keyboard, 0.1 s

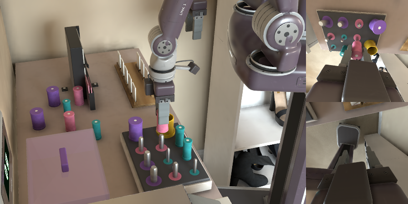R 135 595 1311, 1 100 0, -28 0 96, 56. L 26 679 950, 1 100 0, -15 0 99, 33. Base. Camera 1616, 0 56 83, 100 0 0

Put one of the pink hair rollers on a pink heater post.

L> a1 f4 x10
